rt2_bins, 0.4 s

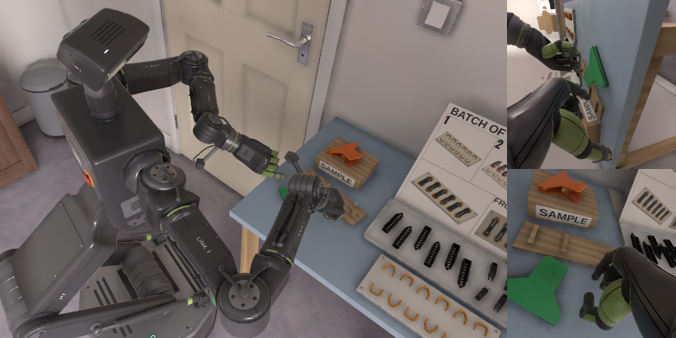R 400 -373 30, 0 20 -98, 97 -23 -5, 10, tips 17 29 107, 17 66 108, 7 42 72, -10 42 64, -21 40 58. L 387 -183 52, 77 2 -64, -3 100 -1, 59, tips 15 4 124, 15 -97 125, 7 -44 74, -10 -40 66, -22 -39 60. Base. Camera -155 -774 892, 43 53 -73, 81 -59 5

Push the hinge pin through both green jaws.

0 140 122 136 85 136 160 225 128 128 128 128 128 128 128 129 129 128 127 128 129 128 129 128 131 128 128 128 128 98 128 128 128 128 128 128 128 128 128 128 128 128 128 128 128 128 128 128
